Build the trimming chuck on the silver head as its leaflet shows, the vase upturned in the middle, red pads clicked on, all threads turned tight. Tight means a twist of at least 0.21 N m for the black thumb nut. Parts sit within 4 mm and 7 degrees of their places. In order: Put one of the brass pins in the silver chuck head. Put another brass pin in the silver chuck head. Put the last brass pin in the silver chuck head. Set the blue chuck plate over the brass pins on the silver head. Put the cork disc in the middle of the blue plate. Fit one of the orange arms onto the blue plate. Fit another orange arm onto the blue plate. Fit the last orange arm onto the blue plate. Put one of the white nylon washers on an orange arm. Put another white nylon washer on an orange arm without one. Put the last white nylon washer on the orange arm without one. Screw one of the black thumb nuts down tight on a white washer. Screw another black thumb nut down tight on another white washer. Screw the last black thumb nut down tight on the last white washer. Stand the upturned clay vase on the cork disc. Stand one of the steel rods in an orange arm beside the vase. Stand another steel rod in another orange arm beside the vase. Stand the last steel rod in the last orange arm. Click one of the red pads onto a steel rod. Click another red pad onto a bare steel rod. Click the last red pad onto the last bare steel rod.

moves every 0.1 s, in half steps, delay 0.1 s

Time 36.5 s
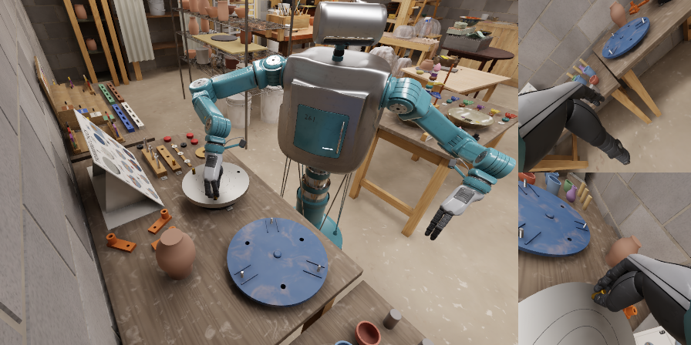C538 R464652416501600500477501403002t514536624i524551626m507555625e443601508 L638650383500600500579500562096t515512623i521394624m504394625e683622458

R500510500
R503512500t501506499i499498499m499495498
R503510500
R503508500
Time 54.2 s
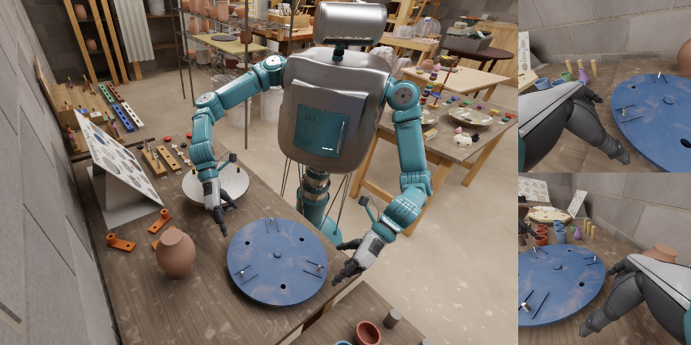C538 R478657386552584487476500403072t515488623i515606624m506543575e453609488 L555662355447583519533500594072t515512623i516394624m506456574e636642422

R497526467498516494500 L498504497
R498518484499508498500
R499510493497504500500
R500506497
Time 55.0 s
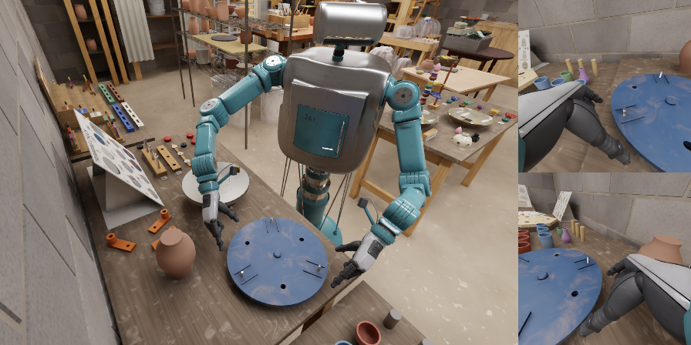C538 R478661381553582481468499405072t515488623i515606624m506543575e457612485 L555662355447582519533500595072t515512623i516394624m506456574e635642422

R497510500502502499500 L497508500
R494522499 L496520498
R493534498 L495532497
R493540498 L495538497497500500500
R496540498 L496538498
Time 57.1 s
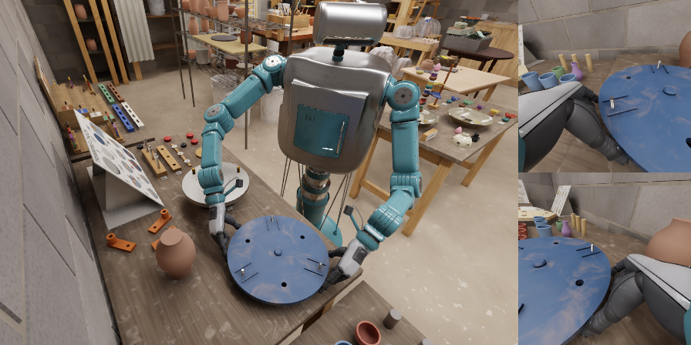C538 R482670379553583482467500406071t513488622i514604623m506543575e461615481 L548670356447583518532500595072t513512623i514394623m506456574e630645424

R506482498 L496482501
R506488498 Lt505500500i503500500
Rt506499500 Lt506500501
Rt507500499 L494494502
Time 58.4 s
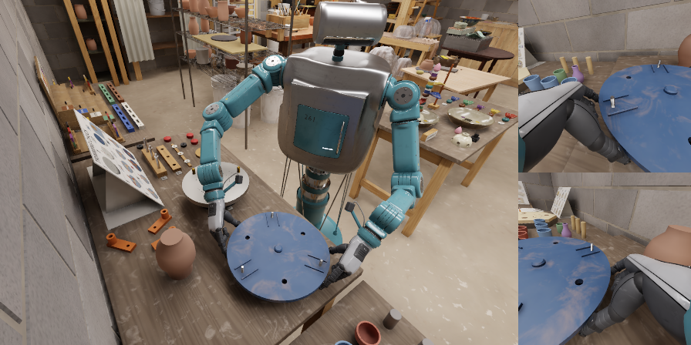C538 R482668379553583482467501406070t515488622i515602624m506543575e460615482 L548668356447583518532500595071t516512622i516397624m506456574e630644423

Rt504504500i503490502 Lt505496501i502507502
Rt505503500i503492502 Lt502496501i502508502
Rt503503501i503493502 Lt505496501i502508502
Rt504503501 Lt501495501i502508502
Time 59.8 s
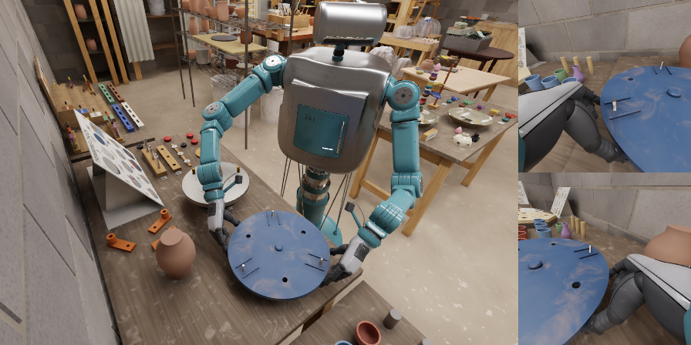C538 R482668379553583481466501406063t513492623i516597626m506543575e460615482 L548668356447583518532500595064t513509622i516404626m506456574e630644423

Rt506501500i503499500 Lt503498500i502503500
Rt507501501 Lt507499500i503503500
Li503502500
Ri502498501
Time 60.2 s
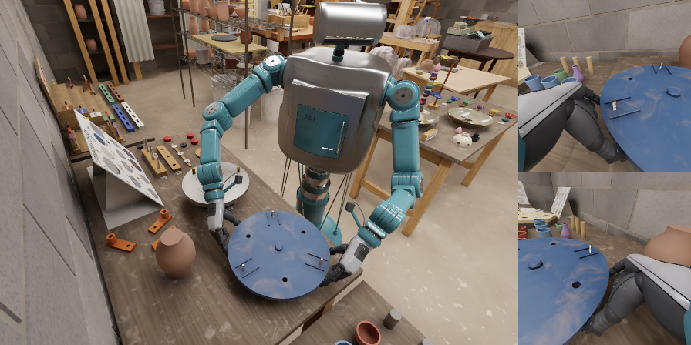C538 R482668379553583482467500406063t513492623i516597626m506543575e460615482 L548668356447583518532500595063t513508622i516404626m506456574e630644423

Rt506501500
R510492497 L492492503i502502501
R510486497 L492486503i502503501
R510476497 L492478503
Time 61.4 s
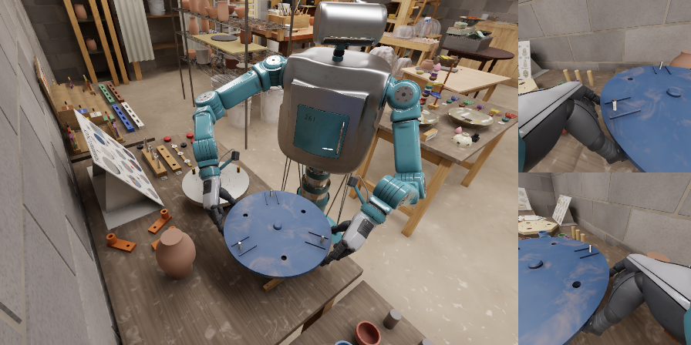C538 R478646384553583481467500406062t514493622i516597626m506543575e451605489 L544646361447583518532500595063t514508622i516405626m506456574e627641418

R461482561 L443484570
R458490569 L438490577
R454494571 L436494581
R454494571e476484570 L436496581
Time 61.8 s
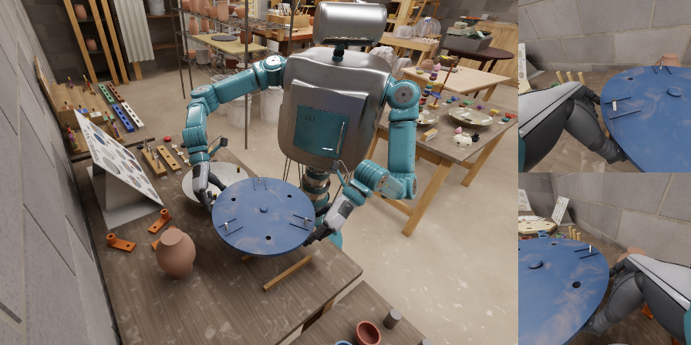C538 R467644398553583481467500406062t513493622i515596626m506543575e445603503 L533644375447583518532500595063t513508622i516405626m506456574e620645422

R454494571 L435496579
R454494571 L436496581e463502508
R456494573 L436494581i502503501e472492494
R457494572 L438494579e470490488
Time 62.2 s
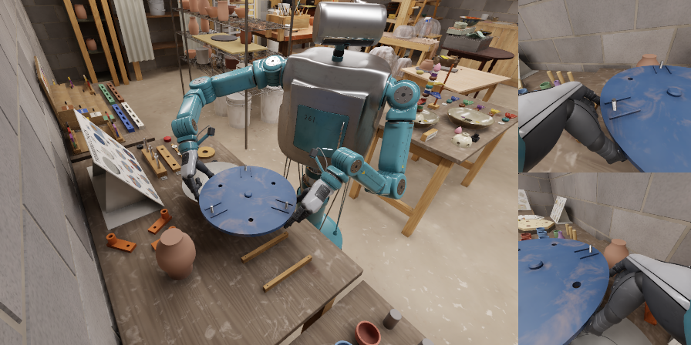C538 R455644414553583481467500406062t513493622i515596626m506543575e442600518 L522644391447583517532501595063t513508622i516405626m506456574e614646425

R456496570 L438494579501502502500i502503501e466486483
R454496571 L436494581i502502501e465478474
R454496571 L436494581e458472472
R457496572 L438496579e447480491
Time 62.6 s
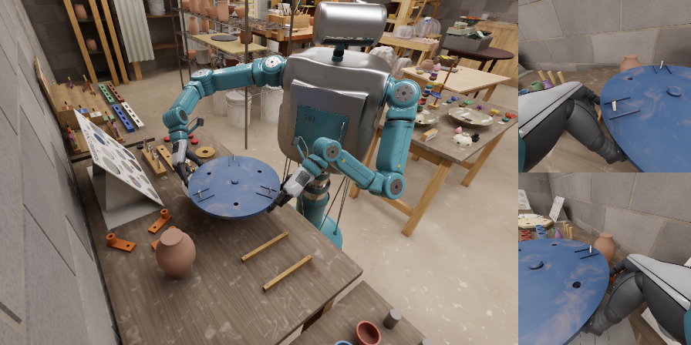C538 R444644429553583481467500406062t513493622i515597626m506543575e441596531 L510644406447583517532501595063t513508622i515403626m506456574e608642420

R456496570 L438496579i503502500e436494515
R456496570 L438496579e431500529
R461500564 L443500573i503501500e438500534
R469506555 L450504562i503501501e448498534
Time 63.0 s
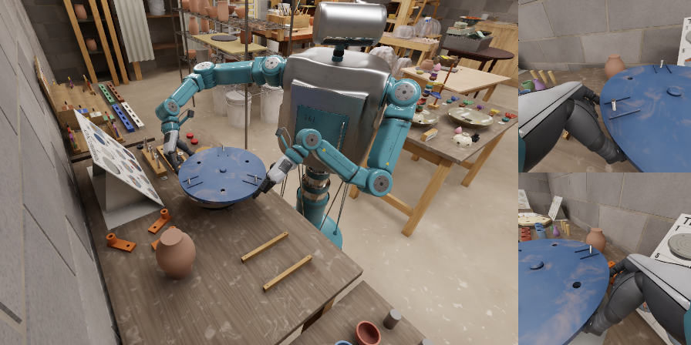C538 R433644444553583481466500406062t513493622i515597626m506543575e442592541 L499645421447583517532501595063t512508622i515404626m506456574e597642425

R478516540 L460512549e464500528
R488522527i504498501 L468518538
R498524514 L480522523
R507522505 L488518514
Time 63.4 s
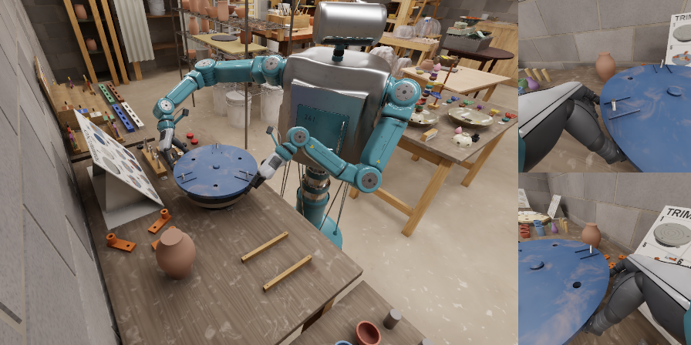C538 R428649451553583481466500406062t513493622i515597626m506543575e443592544 L494649428447583517532501595063t512508622i515403626m506456574e593643429

R510518500 L492514509i503501500
R510512497 L492508506
Li503500500
R512500496 L494496505
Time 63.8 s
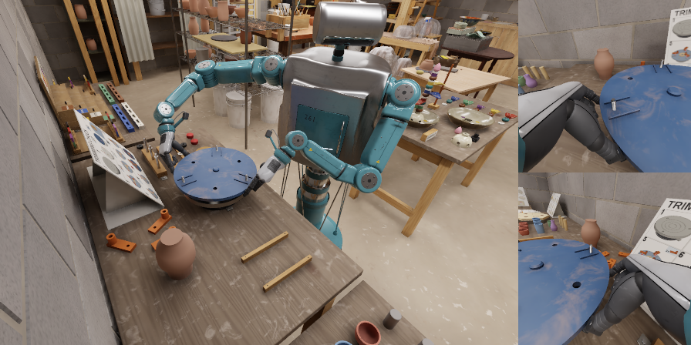C538 R427652452553583481466500406062t513493622i515597626m506543575e443593543 L494652428447583517532501595063t512508622i515403626m506456574e594644430

Li503501501
hold
Ri504498500
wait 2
Ri504499501 Li503501500
Ri504498501
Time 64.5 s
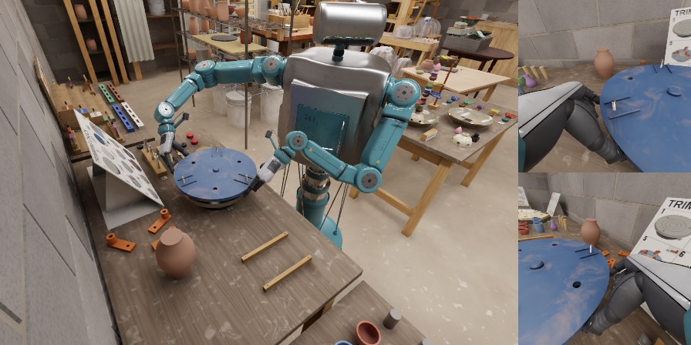C538 R427652452553583481466500406062t514493623i516596626m506543575e443593543 L494653428447583517532501595063t512508622i516402626m506456574e594644430

Li503500500
Ri503496501
Li503501501
Ri503496501
hold
Ri503496501
Ri503495501 Li503501500
Ri503495502
hold
Ri503495501
Ri503494501 Li503502501
Ri503495501 Li503501501
Ri503496501 Li503502501
hold
Ri503496501
Li503501500
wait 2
Li503502501
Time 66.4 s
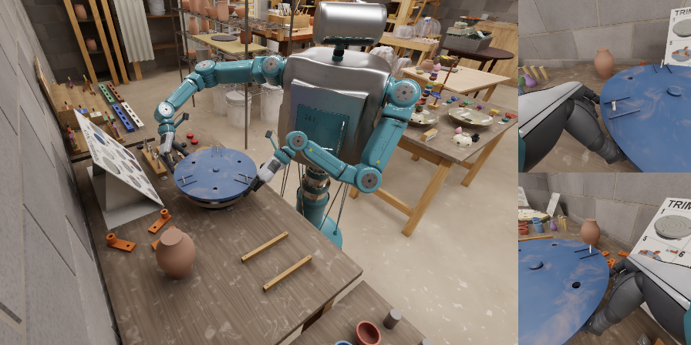C538 R427652452553583481466500406062t514492622i516595626m506543575e443593543 L494653428447583518532501595063t512508622i516403626m506456574e594644430

Ri503497501 Li503503502
hold
Li503503501
Li503502500
Li503501500
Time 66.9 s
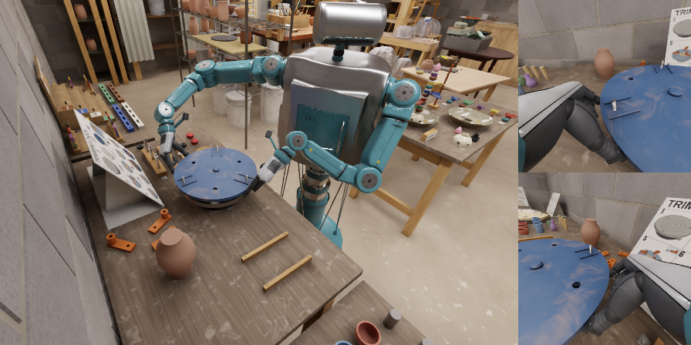C538 R427652452553583481466500406062t514492622i516596626m506543575e443593543 L494653428447583517532501595063t512508622i516403626m506456574e594644430

Li503499500
Ri503497501 Li503499500
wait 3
Ri503497501
hold
Li503501500
Ri503497501
Ri503498501 Li503501501
Li503503502
R511498494 L494496505500500500500i503503501
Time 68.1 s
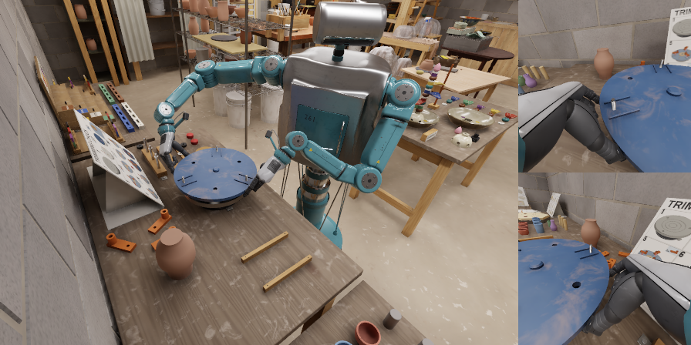C538 R427652452553583481466500406063t514493622i515598626m506543575e443593543 L494653428447583518532501595063t512508622i516402626m506456574e594644430

R509502493i503498500 L491498505i503502500
R510506490500496500500 L491502505501500502500i503501500
R510510490i503499500 L492506503
R511512491 L494510505501500502500i503502501
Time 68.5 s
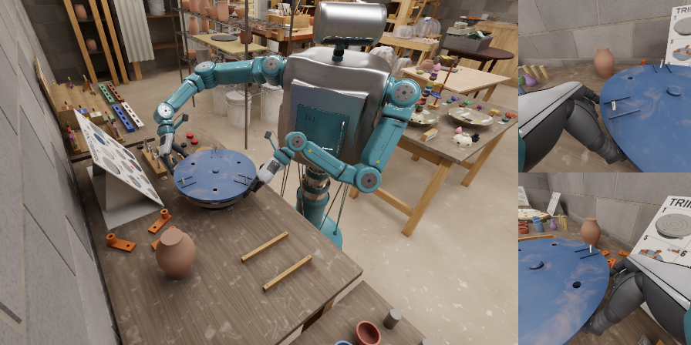C538 R427654451553583482467500406062t513493622i516597626m506543575e443594542 L494654428447583517531500595063t512508622i516403626m506456574e594644431

R511516494 L492512506
R510516497 L492514506i503502501
R512516496i503498501 L494514505
R512516496 L494512505
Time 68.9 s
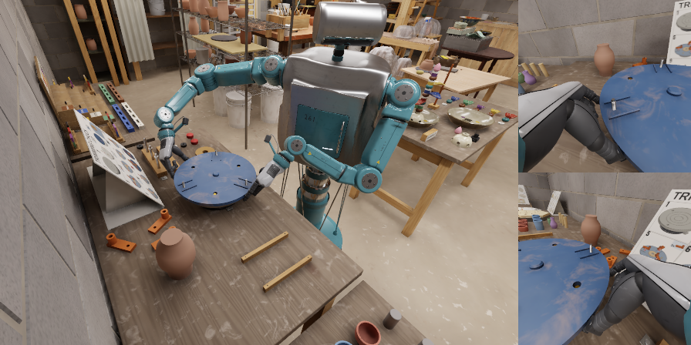C538 R427658451553583482467500406062t513493622i515597626m506543575e443596541 L494658428447583517531500595063t512508622i516403626m506456574e595645432

R510516497i503497501 L492512506
R509516495 L492512506
R511516494 L492512506e497500500
R512512496i503497501 L494510505e496498498
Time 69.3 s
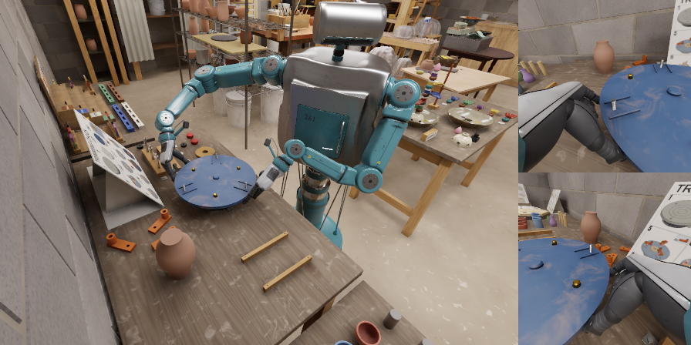C538 R427661451553583482467500406062t513493622i516597626m506543575e443598540 L493661428446583517531501595063t513508622i516402626m506456574e596646432

R512508496 L494508505i502502500
L494506505
Li501502500
hold
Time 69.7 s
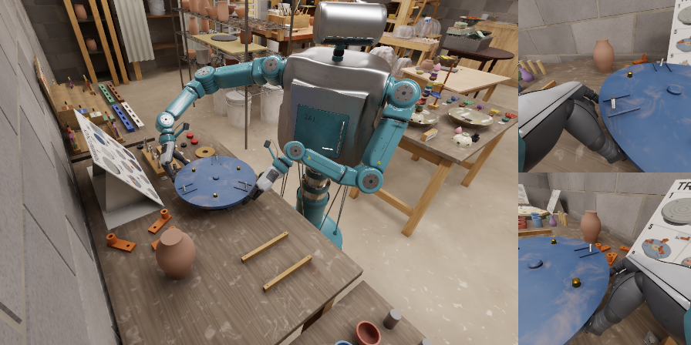C538 R427662450553583481467500406062t514493622i516597626m506543575e443599539 L493662428446583518532500595063t515508622i516403626m506456574e597646432

Ri502496501 Li501502501
Li501503501
Li500504501
Ri501496501 Li500505501
hold
Li501505501
Ri501496501
R512504499502498499500
Li501504501
Ri501496501
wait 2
Li501503501
Ri501496501
Li501502501
hold
Ri501497501
Li501502500
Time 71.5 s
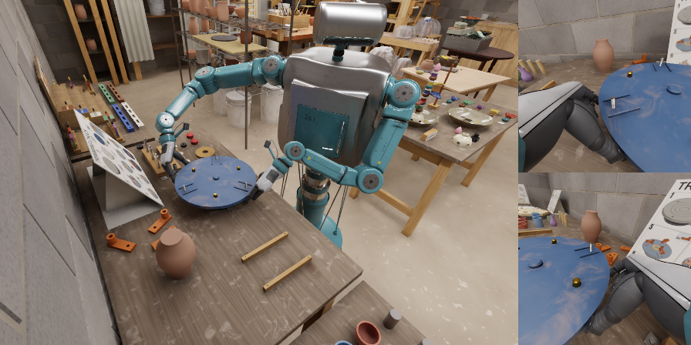C538 R427662450553583482468500405063t514493622i515598626m506543575e443599539 L493663428446583518532500595063t515508622i516404626m506456574e597646432

hold
Li501501500
Li502500500
Ri501497500
L497498502500498500500
R507504499i501498500 L500498503i501501501
R500504500 L506498501
R492502503 L513498497i501501500
R482500506i501498501 L522498493
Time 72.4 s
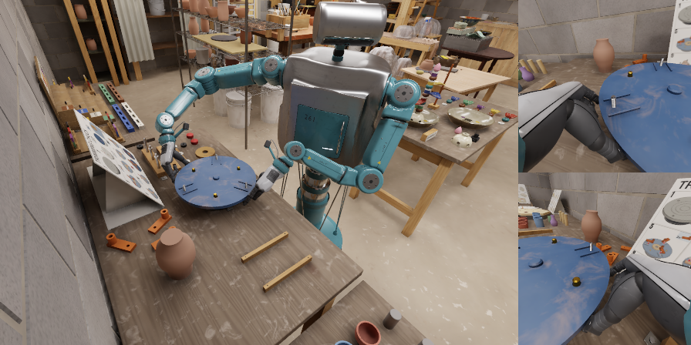C538 R427662451554583482468500405062t516493623i516596626m506543575e443599539 L494663428446582518531500595063t517508623i516404626m506456574e598646432

R473496508i500505499 L528498491i499494498
R472492509t498498501i499509498 L528494491t498502501i499491498
R475480507t497496501i499509498 L524482491t497503501i499491498
R481470508 L519468495
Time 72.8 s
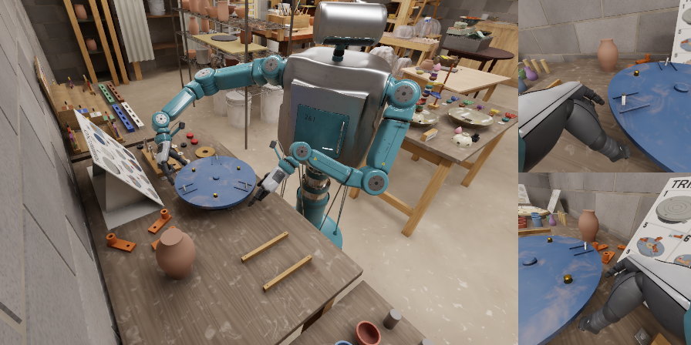C538 R422661452554582482468500405066t518491623i516602625m506543575e443599537 L499661426446582517531500595068t518509623i516397625m506456574e603647431

R487468506t498498500 L513466497t498502500
R492474503t499499500 L508474497e497492487
R497484500 L503486498
hold
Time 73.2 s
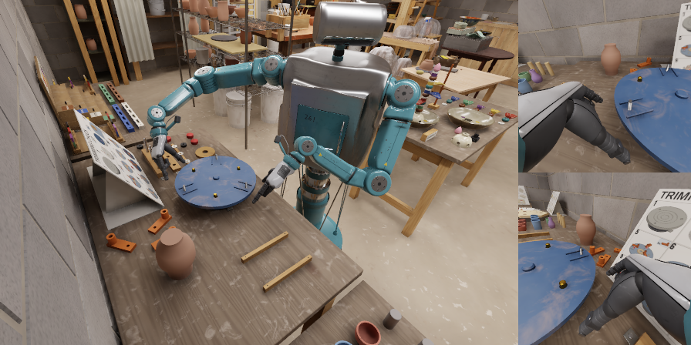C538 R419655453554583482468500405071t516488623i516605624m506543575e443597538 L502655425446582517531500595072t515512623i516394624m506456574e602646428

hold
hold
R503498510501500502500
R507492525502498506500
R514486547503498513500
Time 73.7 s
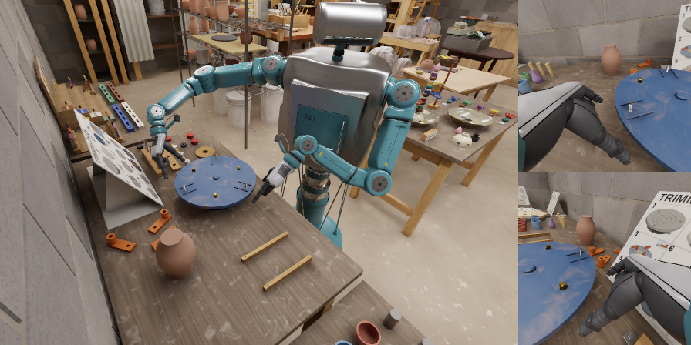C538 R419655455553583483468501405071t515488623i516605624m506543575e443595541 L502655425446583517531500595072t515512623i516394624m506456574e602646428

R523482568505496519500
R530476586509496524500
R533474596510496525500
R535482600508494527500e541406572
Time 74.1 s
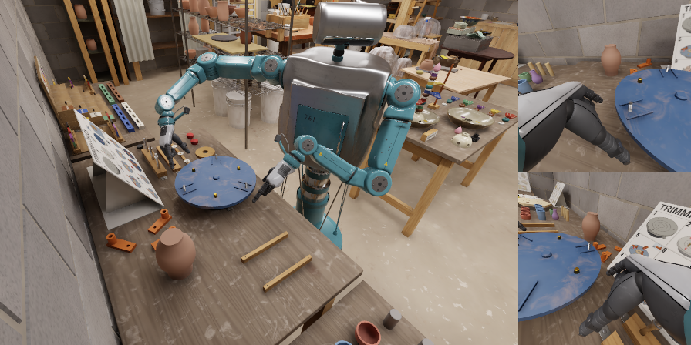C538 R424651470540591488470500405071t515488623i516605624m506543575e447578557 L502655425446583517531500595072t515512623i516394624m506456574e602646428

R535494600508494527500e548420564
R534510598508494527500e548430551
R533524596508496527500
R531536595507496525500
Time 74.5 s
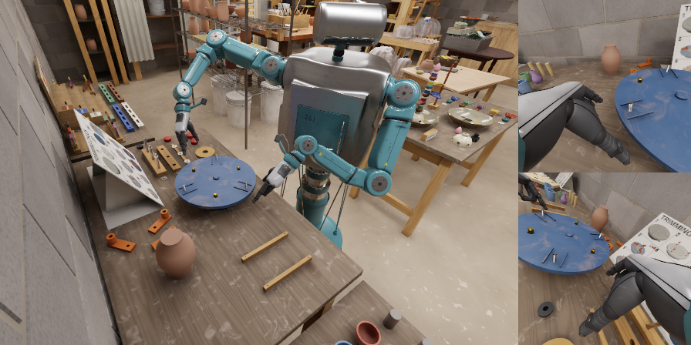C538 R430651491520598495474500403071t515488623i516605624m506543575e458563568 L502655425446583517531500595072t515512623i516394624m506456574e602646428

R530540591507496525500
R525538577506496521500
R520534558505496516500
R512524534
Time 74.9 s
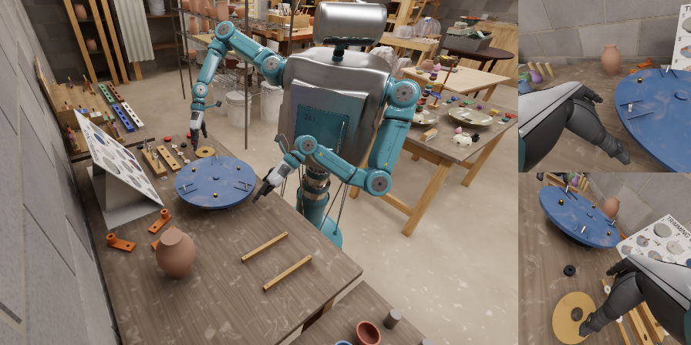C538 R436659509504600499476500403071t515488623i516605624m506543575e466561576 L502655425446582517531500595072t515512623i516394624m506456574e602646428

R505516516501498504500
R501508507
R500506503
hold
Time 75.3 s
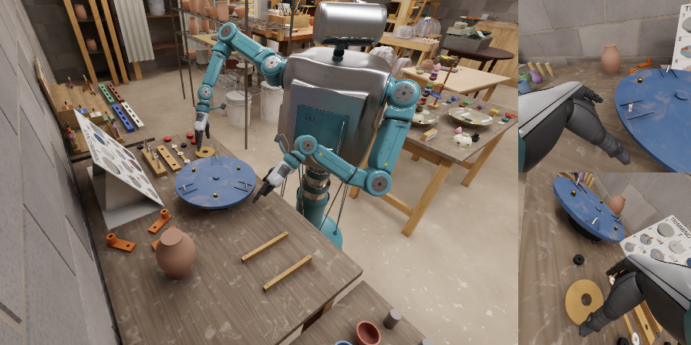C538 R437662512500600499477499403071t515488623i516605624m506543575e467562578 L502655425446583517531500595072t515512623i516394624m506456574e602646428

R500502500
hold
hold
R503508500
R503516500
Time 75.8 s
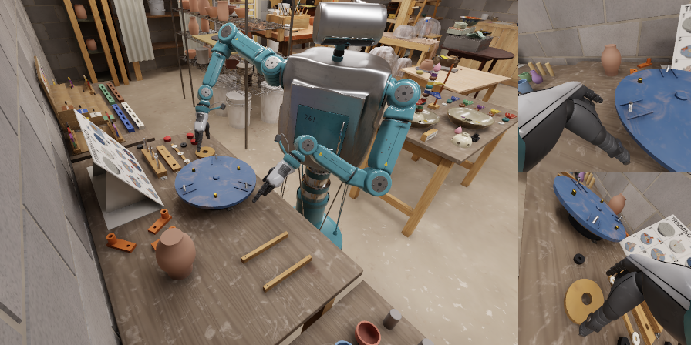C538 R437663513500600500477500403071t515488623i516605624m506543575e467563578 L502655425446583517531500595072t515512623i516394624m506456574e602646428

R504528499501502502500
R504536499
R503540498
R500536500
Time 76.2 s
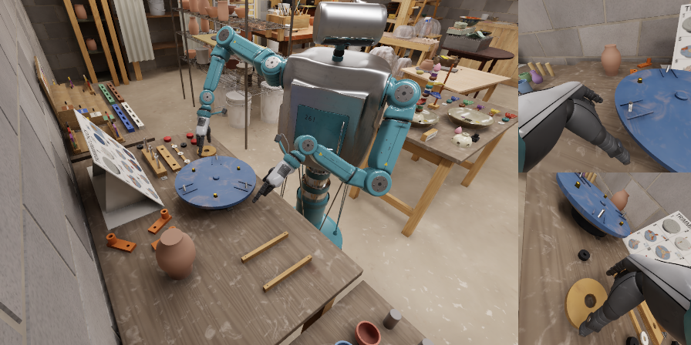C538 R438670512500600500477500403071t515488623i516605624m506543575e464567576 L502655425446583517531500595072t515512623i516394624m506456574e602646428

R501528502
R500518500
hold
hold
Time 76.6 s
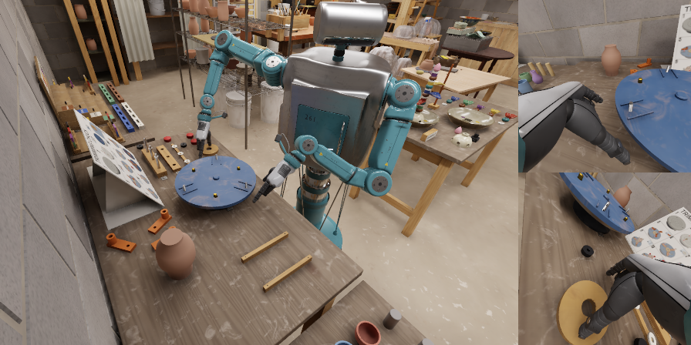C538 R438673512500600501477501403074t515486622i516605624m506543575e462569575 L502655425446582517531500595072t515512623i516394624m506456574e602646428

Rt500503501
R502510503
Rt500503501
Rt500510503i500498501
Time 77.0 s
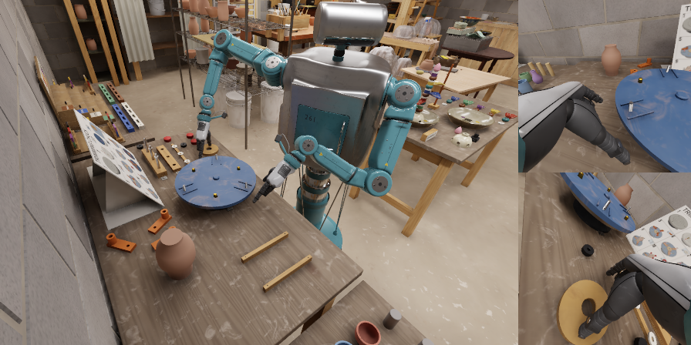C538 R438673512500600502476502403073t515486622i516605624m506543575e461568574 L502655425446582517531500595072t515512623i516394624m506456574e602646428

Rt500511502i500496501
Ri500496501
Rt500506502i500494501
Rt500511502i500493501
